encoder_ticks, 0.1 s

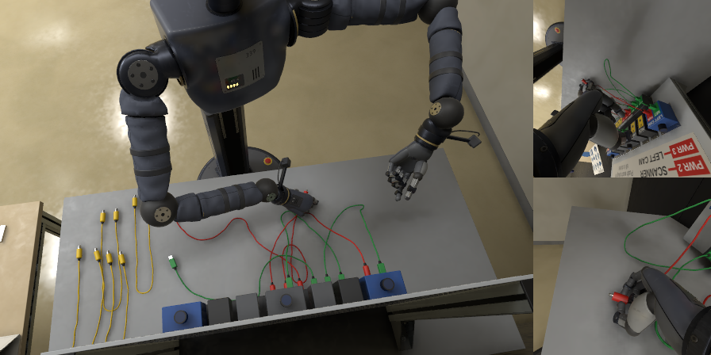R joints 46 23 -98 96 21 -33 72, 367 91 -4, -25 34 -91, 81 59 0, 3, tips 18 33 106, 19 58 107, 6 44 72, -10 40 64, -21 39 58. L joints 90 70 -98 105 -68 46 -17, 564 230 299, 63 -74 -22, 33 -1 95, 16, tips 15 -25 125, 15 -69 125, 6 -43 74, -10 -40 66, -21 -39 60. Torso joints 852. Base. Camera 671 -230 1108, -36 20 -91, 47 88 1
2570,2309,931,3141,2287,1678,2864,3,18,33,106,19,58,107,6,44,72,-10,40,64,-21,39,58,3073,2839,929,3246,1275,2573,1857,16,15,-25,125,15,-69,125,6,-43,74,-10,-40,66,-21,-39,60,852,0,0,2048

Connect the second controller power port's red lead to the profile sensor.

2575,2313,933,3153,2291,1670,2864,0,18,39,103,20,51,104,6,44,69,-10,40,62,-20,39,55,3073,2839,929,3246,1275,2573,1857,16,15,-25,125,15,-69,125,6,-44,73,-10,-40,65,-21,-39,60,852,0,0,2048
